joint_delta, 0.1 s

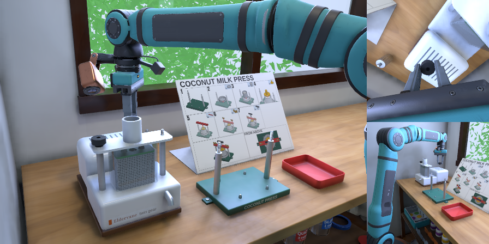R joints -26 9 83 0 88 -27, 680 303 1022, 0 0 -100, -79 61 0, 29. Camera -53 550 1265, 83 -46 -32, -48 -88 2

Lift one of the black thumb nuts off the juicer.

R506532474498490829471
